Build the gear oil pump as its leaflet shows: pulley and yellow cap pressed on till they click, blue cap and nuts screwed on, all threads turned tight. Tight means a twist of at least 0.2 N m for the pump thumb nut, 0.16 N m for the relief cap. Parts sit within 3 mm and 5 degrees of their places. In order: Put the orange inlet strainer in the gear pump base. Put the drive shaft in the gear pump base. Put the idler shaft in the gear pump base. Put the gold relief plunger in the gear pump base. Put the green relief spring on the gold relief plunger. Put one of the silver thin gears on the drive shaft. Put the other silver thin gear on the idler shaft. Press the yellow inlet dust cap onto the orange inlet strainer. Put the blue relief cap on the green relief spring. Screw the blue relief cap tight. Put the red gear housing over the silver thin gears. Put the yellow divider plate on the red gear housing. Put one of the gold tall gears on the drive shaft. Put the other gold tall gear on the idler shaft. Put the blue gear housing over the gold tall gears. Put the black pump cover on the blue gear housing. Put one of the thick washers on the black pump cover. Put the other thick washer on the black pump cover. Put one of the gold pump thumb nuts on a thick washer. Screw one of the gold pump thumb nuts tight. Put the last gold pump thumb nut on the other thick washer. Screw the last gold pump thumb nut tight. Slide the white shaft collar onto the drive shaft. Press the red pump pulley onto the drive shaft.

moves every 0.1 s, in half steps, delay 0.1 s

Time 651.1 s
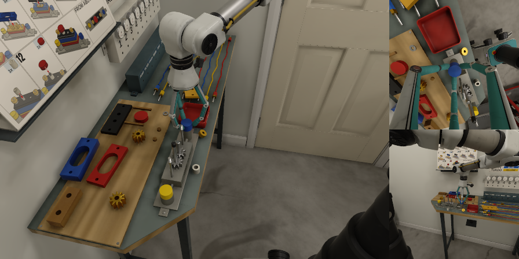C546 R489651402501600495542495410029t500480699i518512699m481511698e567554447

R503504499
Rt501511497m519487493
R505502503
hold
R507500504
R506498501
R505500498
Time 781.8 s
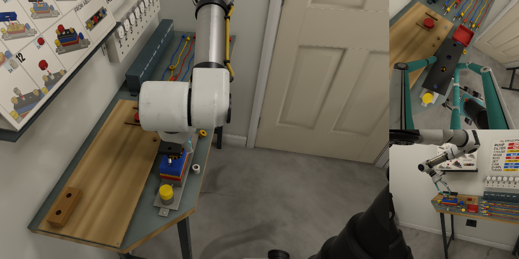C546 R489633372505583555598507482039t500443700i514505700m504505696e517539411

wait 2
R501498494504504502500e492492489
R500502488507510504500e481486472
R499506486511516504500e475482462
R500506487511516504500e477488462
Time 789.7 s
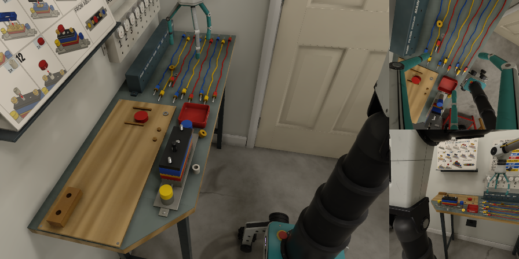C546 R496624477500600499595500470140t500423699i566538700m434539699e583530498

B500463500
B500474500
B500485500
hold
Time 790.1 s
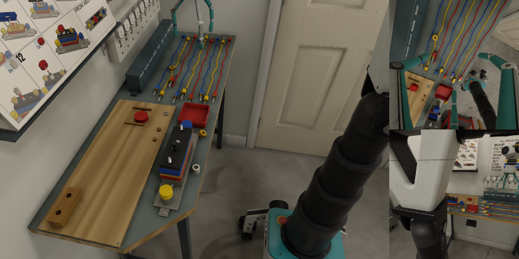C546 R498624488500600499595500470140t500423699i566538700m434539699e585529508

hold
hold
hold
hold
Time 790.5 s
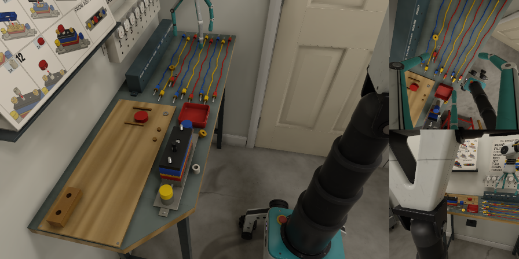C546 R498623486500600500596500470140t500423699i566538700m434539699e585529509

hold
R504498502 B500500500
hold
hold
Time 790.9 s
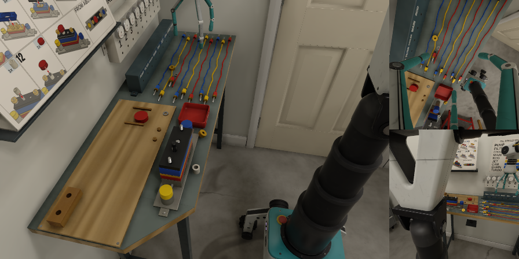C546 R498623488500600500595500470140t500423699i566538700m434539699e585529509

R500496496
hold
hold
hold
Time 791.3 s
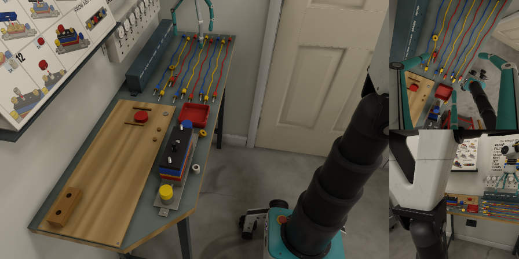C546 R498623487500600500596500470140t500423699i566538700m434539699e585529509

R499480497
R494464499
R483458502
R475466504
R469490506
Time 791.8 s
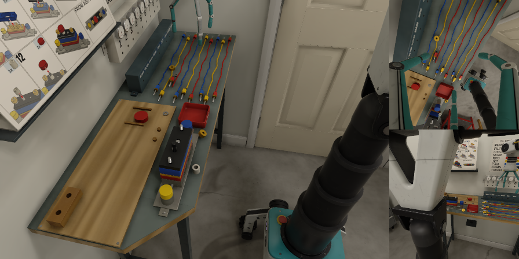C546 R496618488500600500595500470140t500423699i566538700m434539699e584528508

R472508505
R483516502
hold
hold
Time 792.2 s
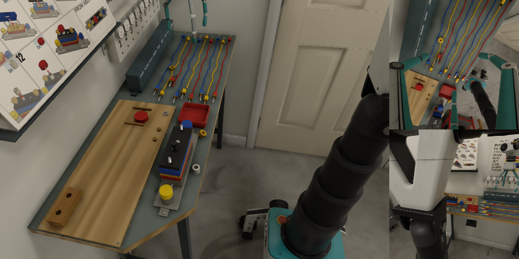C546 R492619489500600500596500470140t500423699i566538700m434539699e580528507

hold
hold
Rt500497500i503502500m497501500
Rt500491501i508505501m492504501
Rt500485501i513508501m487508501
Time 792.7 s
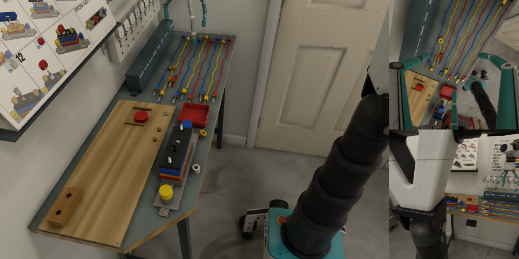C546 R492620489500600500596500470142t500423699i567539700m433539699e580528507

Rt500485500i513507500m487508500
Rt500490499
Ri504502499
Rm499500500
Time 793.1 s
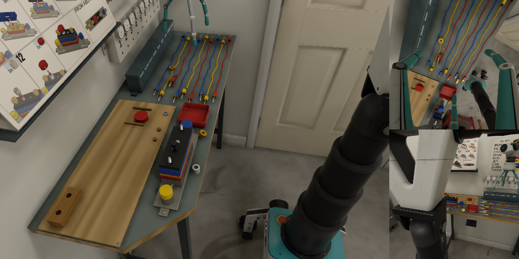C546 R492620489500600500596500470175t500404699i583548700m417548700e580528507

hold
Rt500504500i498499500m502499500
R496496498t500509500i493496500m507496500
R491494500500502500500t500513500i490494500m510494500
R486492501500504500500t500513500i490494500m510494500
R486494501t500513500i490494500m509495500
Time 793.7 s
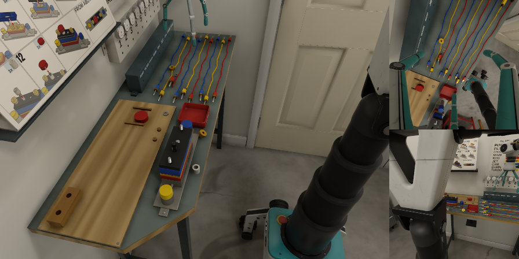C546 R491619489500600500595500470162t500413699i576544700m424544700e580528507

R484498500502504501500t500513500i490494500m509495500
R483502502502506501500t500513500i490494500m509495500
R482508504t500513500i490494500m509495500
R480512503500506500500t500513500i490494500m509495500
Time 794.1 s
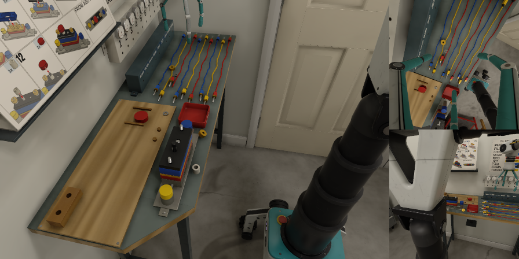C546 R488620490500600500594500467128t500433699i562536700m437536700e576528506

R480518503500506500500t500513500i490494500m509494500
R480520503t500512500i490494500m510494500e480504491
R482528504500504500500t500512500i490494500m510494500e480506491
R482534504502504501500t500512495i490494500m510495500
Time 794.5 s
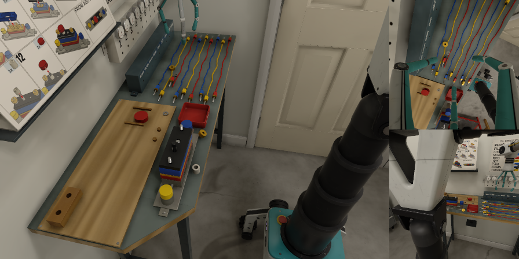C546 R484623491500600500593500464098t500449699i549528700m449529700e572529504

R483540502502506501500t500512486i490494500m510494500
R483542502t500512476i489494492m510494499
R486540501499504502500t500512474i489494482m510494489
R487538502499504502500t500511483i490494472m511494478
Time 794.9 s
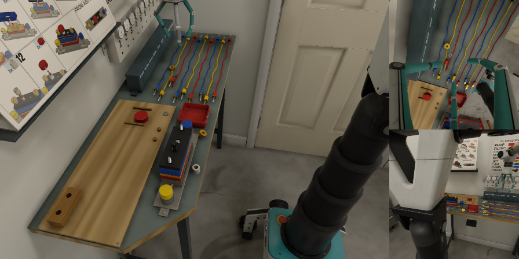C546 R481630492500600500592500462066t500466680i535520695m462522699e568532503

R490538501t500510492i491495476m511494470
R488536500500504500500t500502499i492495486m509495479
R491534500t500503500i493496496m508495490
R493530501t500504499i499500498m500500499
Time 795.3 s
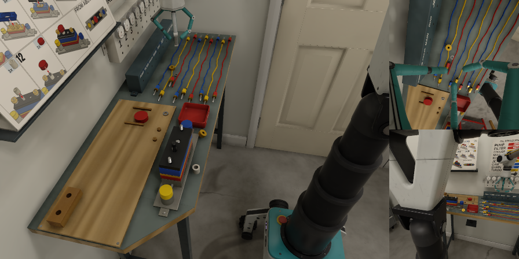C546 R478637493500600500591500460039t500476668i523513668m476514668e565535501

R496524498t500508497i496498497m504498497
R496518498502502501500t500501500i499499500m502499499
R496514498t500501499i494497499m507496497e489506494
R498516499t500496502i500500502m501499501e488502493
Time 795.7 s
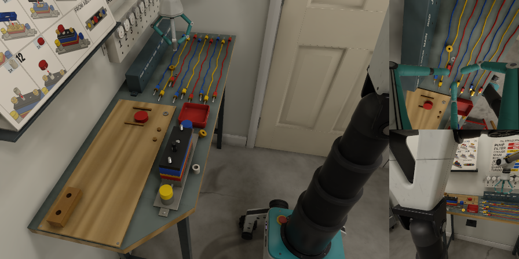C546 R477642493500600500591500459029t500482666i519511666m480512666e564537500

R501522498e489508494
R501532498i502501501
R502558496
R501584498
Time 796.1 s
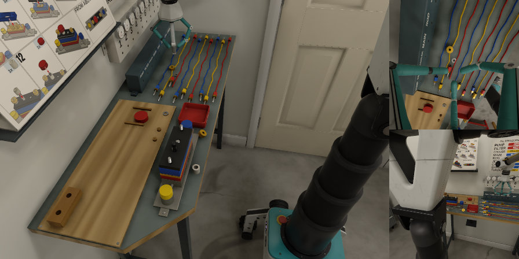C546 R477646493500600500591500458030t500478668i519511668m481511667e562538500

R502604496
R502608496e472556476
R502592496e478548477
R503568499e481536481
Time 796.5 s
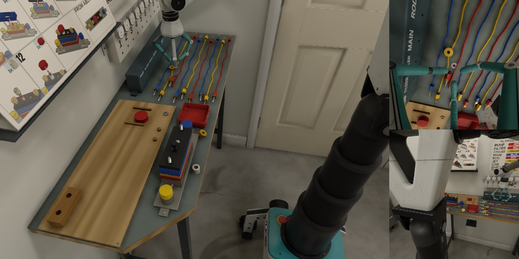C546 R477664493501600500591500458031t500478668i519511667m481511667e557548495

R504538497
hold
hold
hold
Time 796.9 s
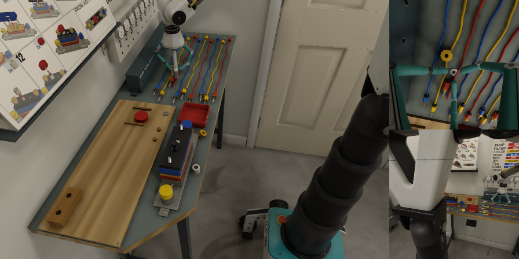C546 R477671493500600500591500458031t500478668i519511667m481511667e556550494

R501496498
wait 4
R502502496
R503506495
R503512495
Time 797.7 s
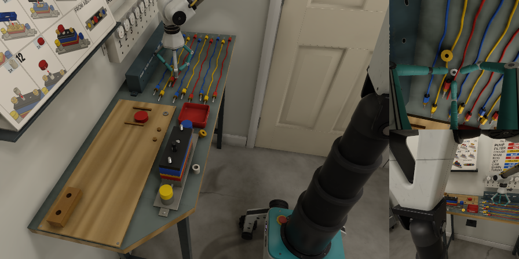C546 R477672493500600500591500458031t500478668i519511667m481511667e556551494

R503514495499500502500
R502512496
R501508498
R501502498
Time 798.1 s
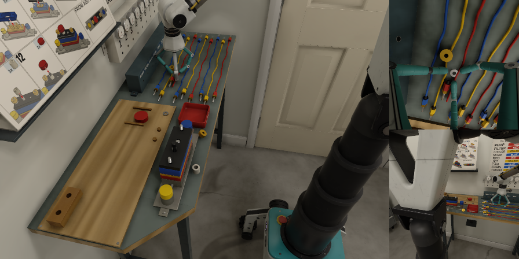C546 R477674493500600500591500458031t500478668i519511667m481511667e556552494

hold
hold
hold
R504500497
R504502497
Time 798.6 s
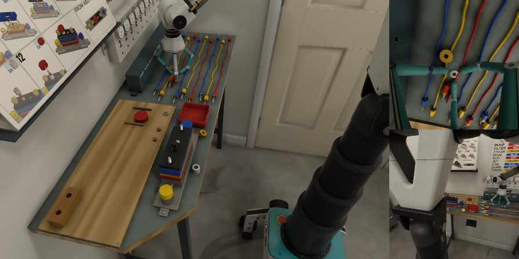C546 R477675493499600500591500458031t500478668i519511667m481511667e556552493

R504504497
R501504498
hold
R502496496
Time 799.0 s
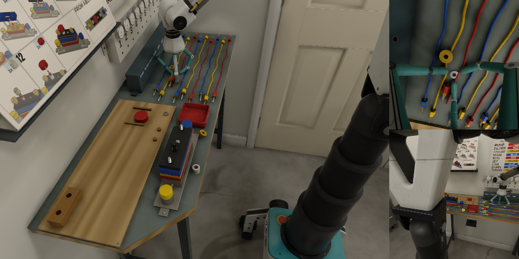C546 R477675493499600500591501458030t500479667i519511667m481511667e556553493

hold
hold
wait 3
Rt500505500i496498500m504498500
hold
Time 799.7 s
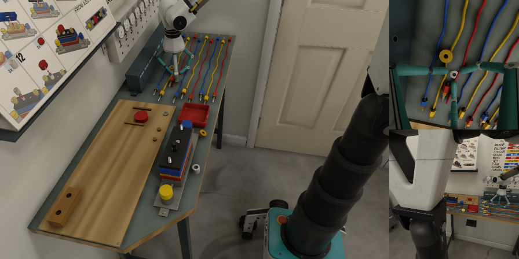C546 R477675493499600500591500458030t500478667i519511667m481511667e556553493

Rt500505500i496498500m504498500
Rt500505500i496498500m504498500
Rt500505500i496498500m504498500
Rt500505500i496497500m504498500
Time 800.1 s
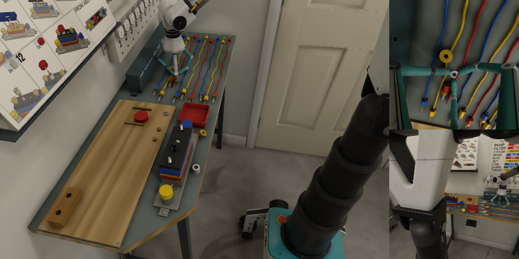C546 R477675493499600500591500458017t500486667i513508667m486508667e556553493

Rt500500501i500499500m504498500
Rt500501499i498498499m502499499
R503500499t500504497i495497497m504498497
Rt500504497i495498497m502498498
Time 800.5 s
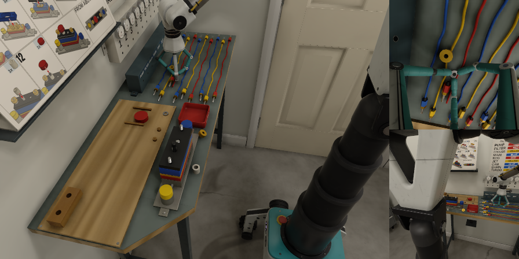C546 R477675492499600500591500458014t500487667i513507667m489507667e556553493

Ri496498498m503498498
R502500496m504498498
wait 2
R502494496
R503488495
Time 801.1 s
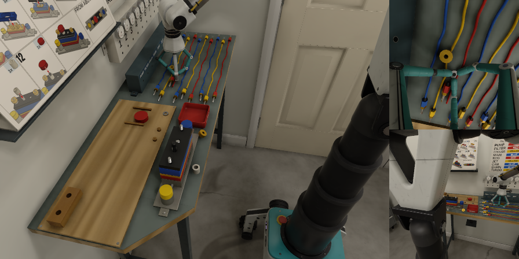C546 R477675493499600500591501458013t500489666i512507667m488507667e556553493

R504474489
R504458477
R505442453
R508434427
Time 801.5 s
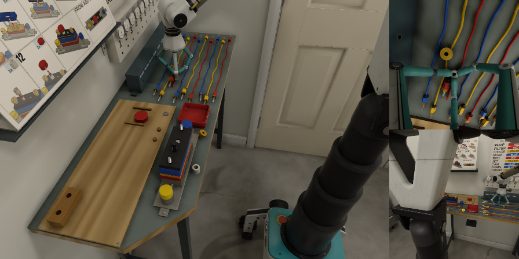C546 R477671491499600500591501458013t500489666i512507667m489507667e557550495

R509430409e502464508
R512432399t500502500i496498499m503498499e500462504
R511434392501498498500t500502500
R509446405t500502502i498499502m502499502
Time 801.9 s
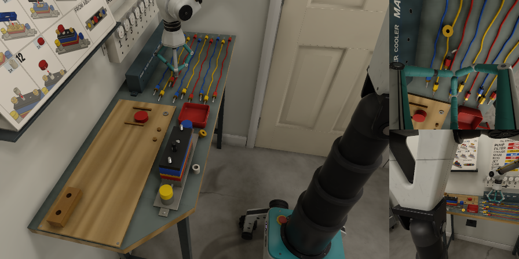C546 R478660476499600500591501458004t500491665i508504665m493504665e558543496

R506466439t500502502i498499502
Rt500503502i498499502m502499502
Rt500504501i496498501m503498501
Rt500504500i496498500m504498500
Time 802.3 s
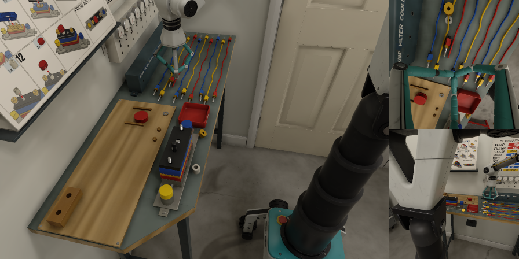C546 R479654466500600501591500459000t500494668i506504668m494504667e557542496

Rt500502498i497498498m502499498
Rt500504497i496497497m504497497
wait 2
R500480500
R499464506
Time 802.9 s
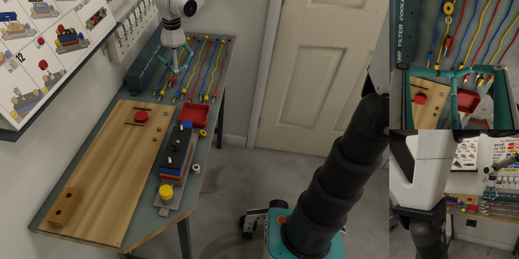C546 R479654466500600500591500459000t500495668i505503668m495503667e557541496

R493456517
R492466527
R490490531
R491510529
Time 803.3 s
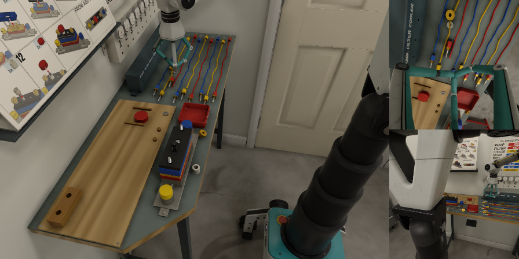C546 R478649469500600500591500459000t500495668i505503668m495503667e558539497

R494516519
hold
Rt500503498i496498498
hold
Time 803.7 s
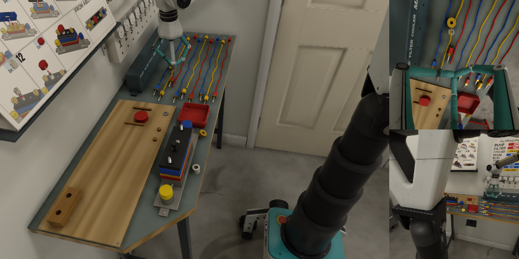C546 R477651473500600500591500459000t500495668i505503668m495503667e558541497

hold
Rt500499503i499500503m501500503
Rt500480519i516509519m485509519
Rt500445532i546526532m455526532
Rt500421527i562536528m438536528
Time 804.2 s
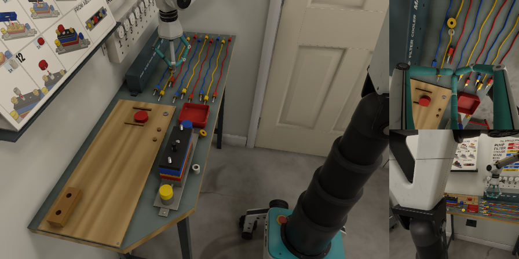C546 R477651473500600500591500459041t500471689i522513689m478513688e558541497

Rt500433511i555531512m445532513
Rm470517501
Rt500488498i517510497m483510497
Ri509505498
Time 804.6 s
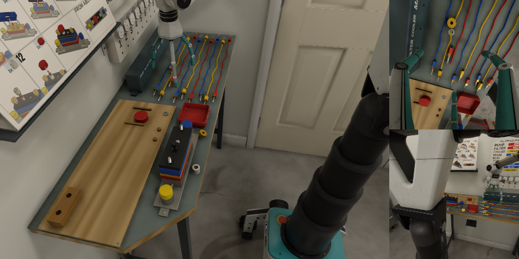C546 R477651473500600500591500459171t500404700i578545701m422545701e558541497

hold
R503494499501502503500t500506500i495497500m505497500
R504490505500506504500t500511500i490494500m510494500
R506486510499510506500t500511500i490494500m510494500
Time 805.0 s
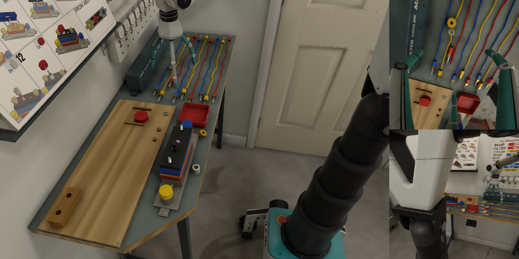C546 R477651473499600500591501458165t500410700i577544700m423545700e559540497

R507484513499512506500t500511499i491495499m509494499
R507484515500514509500t500511500i491495500m510494500
R506484519499516511500t500511500i490494500m510494500
R504484527498520512500t500512500i490494500m511494500
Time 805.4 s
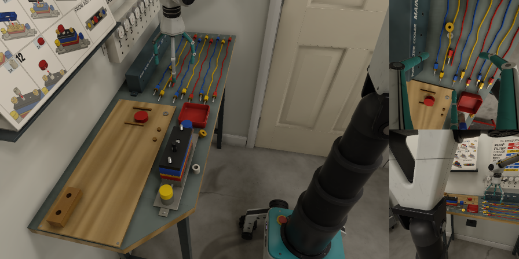C546 R477648477494600500587505451136t500425700i565537700m436537699e563540500

R502482530497524514500t500511500i490494500m510494500
R500484534498526517500t500511500i490494500m510494500
R499482536497528519500t500512500i490494500m511494500e541498520
R498486538497528519500t500511500i490494500m511494500e542498519
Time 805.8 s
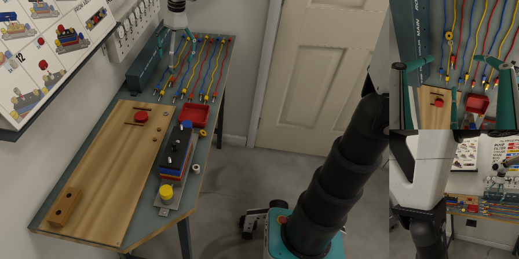C546 R476646482485599500578512439107t500439700i552530700m449529699e570540504

R497492539495528518500t500512500i490494500m511494500e537502516
R495498538493526517500t500512500i490494500m511494500
R495502538492526519500t500512500i490494500m510494500
R496504537492524519500t500512500i490494500m510494500
